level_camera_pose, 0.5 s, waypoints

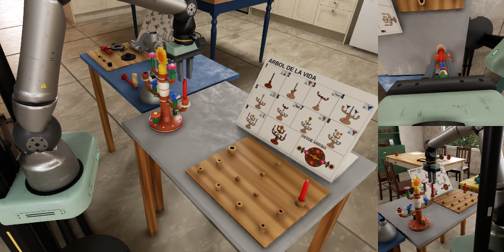R -17 448 871, 0 100 0, -77 0 -64, 25. Base. Camera 1514, 0 60 80, 100 1 0
R496612468500600500423500436025 B500500500

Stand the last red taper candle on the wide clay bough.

R509607455502600497423500437025
